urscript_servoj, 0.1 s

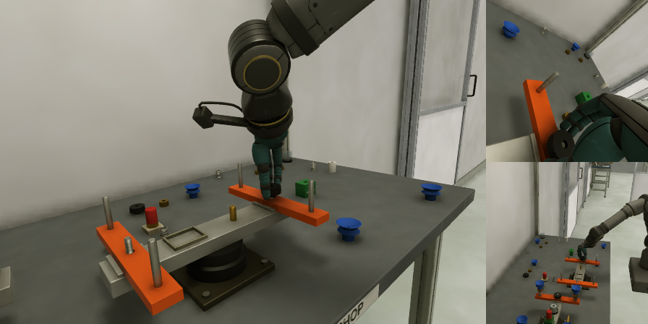R joints -34 19 -5 104 -41 60 106, 472 118 97, -1 0 -100, 57 -82 -1, 38, tips 13 14 104, 18 65 106, 4 65 105. Torso joints 519. Base. Camera 159 423 247, 76 -61 -23, -64 -77 -6
servoj([-0.5953, 0.3274, -0.0866, 1.8233, -0.7164, 1.0536, 1.8571])
rq_move(136)
set_thumb([0.013, 0.014, 0.104])
set_index([0.018, 0.065, 0.106])
set_middle([0.004, 0.065, 0.105])
set_torso([0.519])
set_base([0.000, 0.000, 0.0000])

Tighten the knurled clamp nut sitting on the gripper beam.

servoj([-0.5011, 0.1374, -0.0700, 2.0776, -0.8244, 0.6017, 1.4015])
rq_move(135)
set_thumb([0.013, 0.015, 0.104])
set_index([0.018, 0.064, 0.106])
set_middle([0.004, 0.064, 0.105])
set_base([0.000, 0.000, 0.0001])
